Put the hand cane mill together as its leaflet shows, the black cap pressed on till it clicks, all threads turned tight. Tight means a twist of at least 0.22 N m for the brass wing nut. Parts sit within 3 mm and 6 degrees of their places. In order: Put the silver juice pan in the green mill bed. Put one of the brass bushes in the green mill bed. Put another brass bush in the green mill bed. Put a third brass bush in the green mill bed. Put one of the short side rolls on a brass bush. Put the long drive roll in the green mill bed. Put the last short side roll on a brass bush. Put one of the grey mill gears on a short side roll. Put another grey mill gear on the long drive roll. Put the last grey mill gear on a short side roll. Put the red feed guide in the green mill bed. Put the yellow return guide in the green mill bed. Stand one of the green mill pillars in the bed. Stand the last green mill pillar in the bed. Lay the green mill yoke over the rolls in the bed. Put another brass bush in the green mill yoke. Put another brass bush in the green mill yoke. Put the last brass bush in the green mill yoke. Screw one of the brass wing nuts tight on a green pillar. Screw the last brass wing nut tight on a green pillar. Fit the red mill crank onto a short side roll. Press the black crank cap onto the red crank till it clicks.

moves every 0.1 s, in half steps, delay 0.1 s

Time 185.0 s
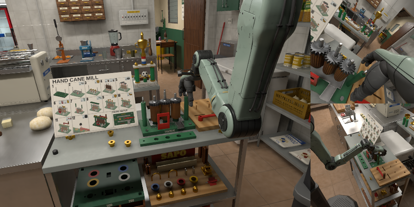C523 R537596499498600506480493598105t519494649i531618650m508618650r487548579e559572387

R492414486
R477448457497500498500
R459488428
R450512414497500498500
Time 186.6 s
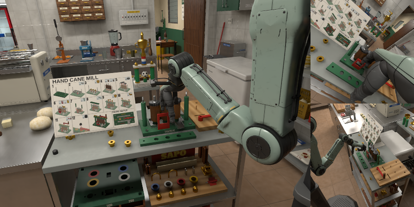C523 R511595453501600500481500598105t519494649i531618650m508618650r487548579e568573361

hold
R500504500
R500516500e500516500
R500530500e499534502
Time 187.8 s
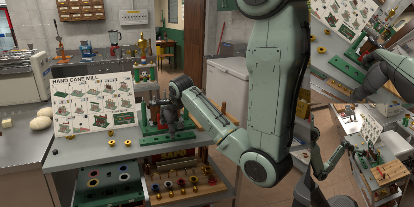C523 R511616453500600500481500598105t519494649i531618650m508618650r487548579e568590361

R500510500e497524505
hold
hold
hold
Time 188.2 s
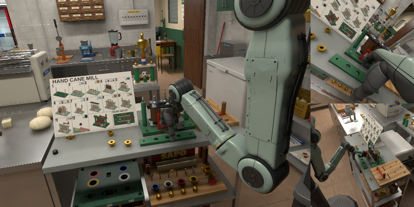C523 R511618453500600500481500598105t519494649i531618650m508618650r487548579e568596361

hold
R500510500
R500518500
R500516500
R500510500
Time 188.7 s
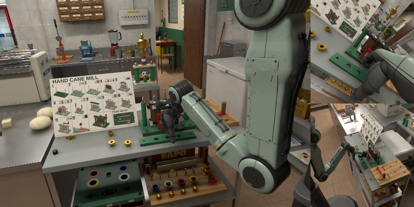C523 R511620453500600500481500598105t519494649i531618650m508618650r487548579e568596361

hold
hold
hold
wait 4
R498512499
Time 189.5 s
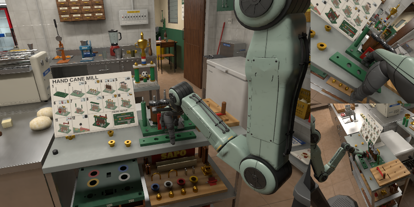C523 R511621453500600500481500598105t519494649i531618650m508618650r487548579e569596360

R501522498
R501530498
R500532500
R500528500
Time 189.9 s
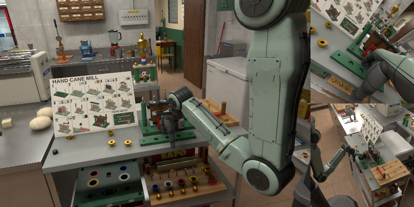C523 R511626453500600500481501598105t519494649i531618650m508618650r487548579e570595359

R500520500
R500512500
R500504500500502500500
hold
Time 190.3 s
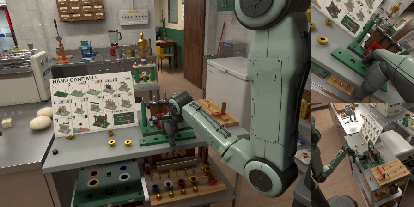C523 R511629453500600500481500598105t519494649i531618650m508618650r487548579e571595358

hold
Rt500502500m500499500
Rt500505500i500496500m500495500
hold
Rt500505500m500495500
Rt500505500i500497500m500495501
Rt500505500i500497500m500494501
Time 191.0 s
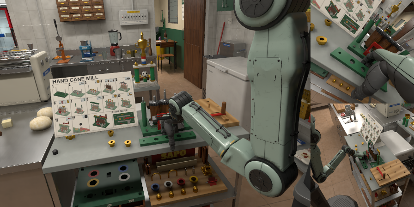C523 R511629453500600501482499598095t520500649i531614650m508615649r487548579e571595358

Rt500504500i500497500m500495500
Rt500504500i500502500m500495500
Rt500504500m500499500
Rt500504500m500501500
Rt500504500
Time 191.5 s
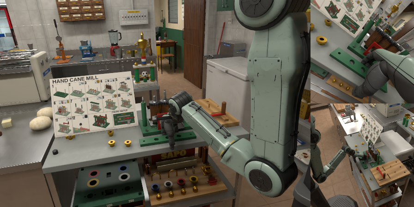C523 R511629453500600501482499598087t520507649i531615650m508612650r487548579e571595358

Rt500504500i500501500
Rt500504500
Rt500503500
Rt500503500i500501500
Rt500503500
hold
Rt500503500i500501500
hold
Rt500502500
